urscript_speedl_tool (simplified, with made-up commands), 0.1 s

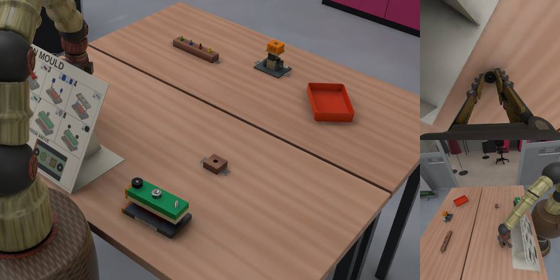R -357 1074 1554, 0 100 -1, 7 0 100, 28. Base. Camera 1100, 3 61 80, 100 -5 0

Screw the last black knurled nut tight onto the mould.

speedl(in_tool([0.004, -0.006, -0.020, 0.00, 0.00, 0.00]), a=5)
rq_move(255)
set_base([0.000, 0.000, 0.00])
